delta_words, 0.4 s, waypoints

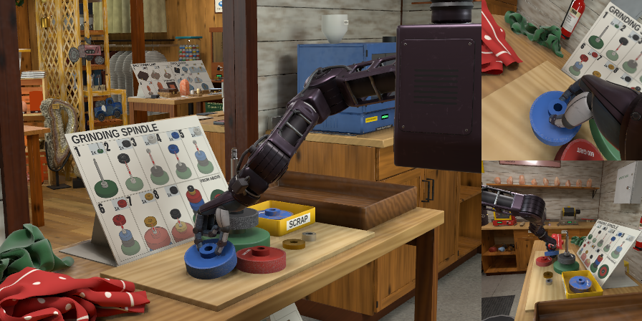R -66 400 1340, -15 98 -15, -84 -4 54, 17, tips 13 19 105, 12 60 106, 5 36 63, -8 34 56, -18 33 50. Base. Camera 1325, 0 17 99, 100 2 0

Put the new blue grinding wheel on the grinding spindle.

R up 4 away 1 tipaway 0 close 17t504539481i507462480m500500495r500500496l501501497 B500500500
